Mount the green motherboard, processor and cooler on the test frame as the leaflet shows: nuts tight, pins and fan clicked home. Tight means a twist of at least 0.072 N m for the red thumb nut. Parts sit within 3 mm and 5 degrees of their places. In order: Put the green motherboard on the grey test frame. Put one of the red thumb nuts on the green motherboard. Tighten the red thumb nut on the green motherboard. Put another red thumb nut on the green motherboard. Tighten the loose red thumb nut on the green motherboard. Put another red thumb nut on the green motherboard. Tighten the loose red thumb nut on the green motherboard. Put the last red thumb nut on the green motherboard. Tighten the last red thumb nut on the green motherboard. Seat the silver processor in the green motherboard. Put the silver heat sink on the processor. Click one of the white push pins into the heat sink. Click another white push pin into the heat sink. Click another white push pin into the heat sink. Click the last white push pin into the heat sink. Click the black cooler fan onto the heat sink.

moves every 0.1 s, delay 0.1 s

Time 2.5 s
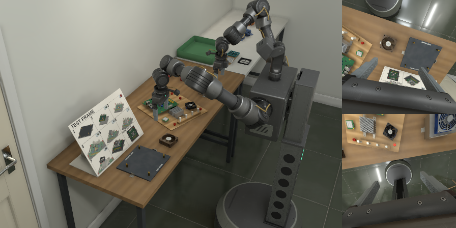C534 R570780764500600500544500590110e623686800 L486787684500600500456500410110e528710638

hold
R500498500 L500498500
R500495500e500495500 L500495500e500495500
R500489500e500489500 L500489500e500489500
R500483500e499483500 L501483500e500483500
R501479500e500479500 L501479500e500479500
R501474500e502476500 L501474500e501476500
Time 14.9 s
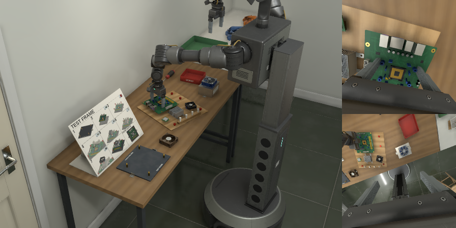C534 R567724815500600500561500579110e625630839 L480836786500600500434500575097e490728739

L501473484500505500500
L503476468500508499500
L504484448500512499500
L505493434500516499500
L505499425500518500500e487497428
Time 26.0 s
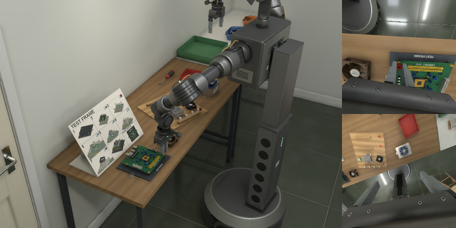C534 R567724815500600500561500579110e625630839 L490832661500600500437500422014e514718626

L500501500
L500503500
L500505500500504500500
L500505501500512500500
L501505501500518500500
L501505501500520500500
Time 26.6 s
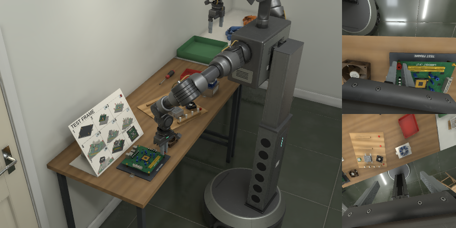C534 R567724815500600500561500579110e625630839 L490833661500600500432500426014e513718627

L500504500500528500500
L501503500500541500500
L501502500500552500500
L501502500500557500500
L501501500500557500500
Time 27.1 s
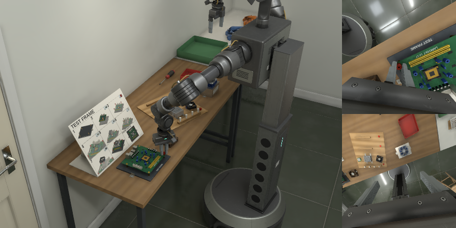C534 R567724815500600500561500579110e625630839 L490834661500600500403500474014e513719627

L501501500500557500500
L501501500500557500500
L501501501500557500500
L501501501500552500500
L501501501500535500500
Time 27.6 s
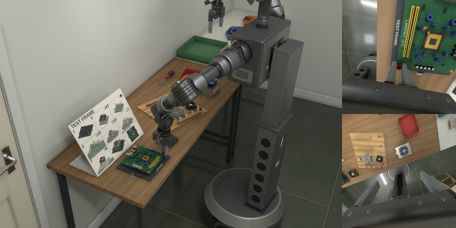C534 R567724815500600500561500579110e625630839 L489834661500600500422500563014e513719627

L501501500500516500500
hold
hold
L500500500
hold
hold
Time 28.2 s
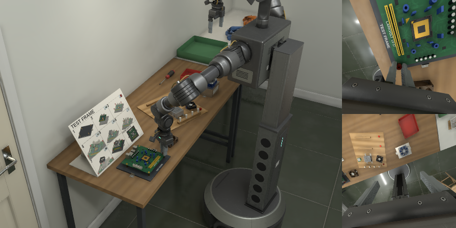C534 R567724815500600500561500579110e625630839 L489834661500600500445500584014e513719627

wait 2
L500500500500500500510
L500500500500500500504
L497500498
L491500494
L489500491
L493500492
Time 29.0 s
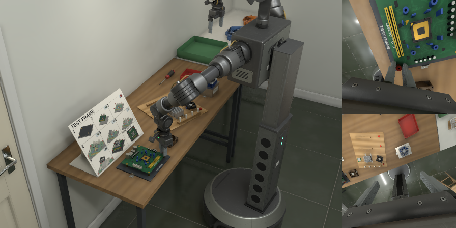C534 R567724815500600500561500579110e625630839 L488834660500600500445500584018e513719627

L505499499
L522499512
L527499519
L519500517
L499500506
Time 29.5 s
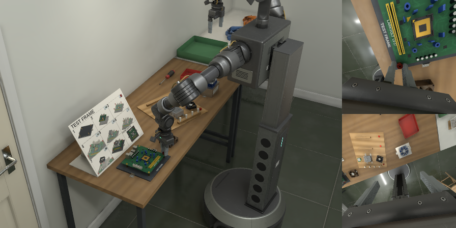C534 R567724815500600500561500579110e625630839 L493834663500600500445500584018e513718627

L478500492
L473500482
L481500483
L501500494
L523500509
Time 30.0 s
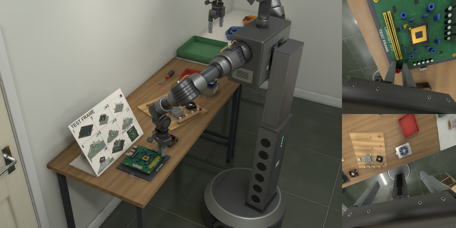C534 R567724815500600500561500579110e625630839 L486834659500600500445500584018e513719627

L528499518
L519499517
L498499506
L478500492
L473501482
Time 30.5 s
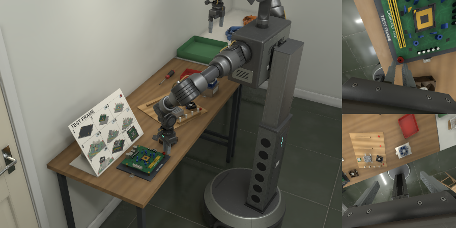C534 R567724815500600500561500579110e625630839 L493834664500600500445500584018e513719627

L482501483
L501500494
L523499509
L527498518
L519499517
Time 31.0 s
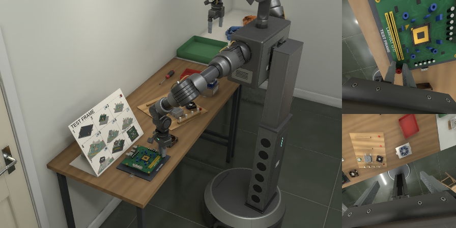C534 R566724815500600500561500579110e625630839 L488835660500600500445500584019e513718627

L499499506
L478500492
L472500482
L482501483
L502500494
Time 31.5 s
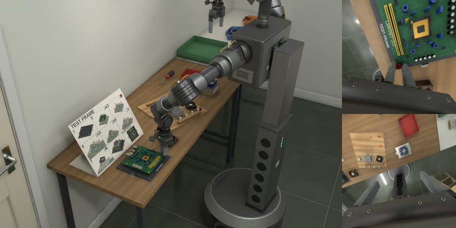C534 R567724815500600500561500579110e625630839 L488834660500600500445500584018e513719628

L523500509
L527499519
L518499517
L498499506
L478500491
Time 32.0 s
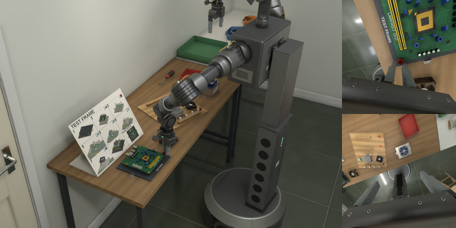C534 R567724815500600500561500579110e625630839 L493834664500600500445500584018e513719627

L473501482
L482500484
L502500494500500500500
L523499509
L527499518
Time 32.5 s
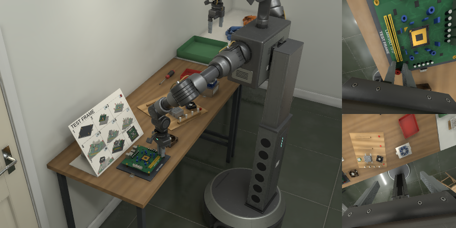C534 R566724815500600500561500579110e625630839 L487835659500600500445500584018e513718627

L519499517
L499499505
L478500491
L473501482
L482501485
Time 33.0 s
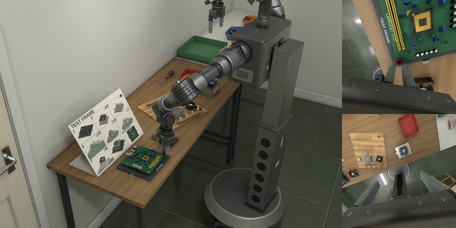C534 R567724815500600500561500579110e625630839 L489834661500600500445501584018e512719628

L501500495
L522499509
L528499518
L519499516
L499499505
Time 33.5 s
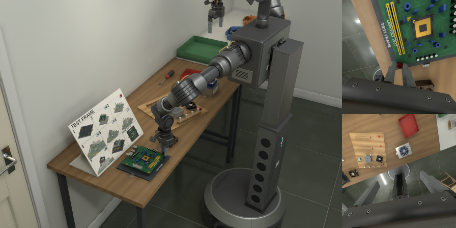C534 R567724815500600500561500579110e625630839 L492834662500600500445500584018e513718627

L478500491
L473501483
L482500484
L498500493
L512499502
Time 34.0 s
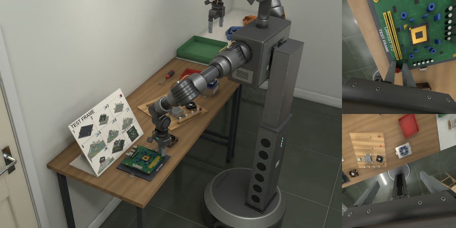C534 R567724815500600500561500579110e625630839 L486834659500600500445500584018e513719627

L515499509
L510500508
L505501505
L500501502
hold
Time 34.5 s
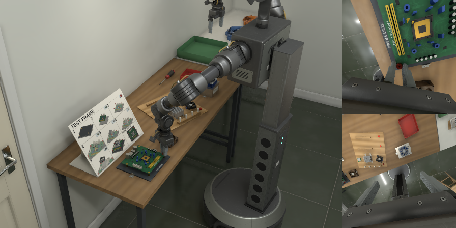C534 R567724815500600500561500579110e625630839 L490834661500600500445500584018e513719627

hold
hold
L501499500500500500489
hold
L500500500
